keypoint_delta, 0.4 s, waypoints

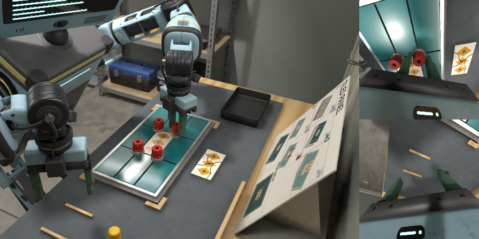R -221 543 533, 1 100 0, 99 -1 16, 90. L 15 601 863, 0 100 0, 64 0 -77, 35. Base. Camera 666, 2 55 83, 100 -4 0

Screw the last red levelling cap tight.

R500500500 L500500500480500529520500471 B500500500
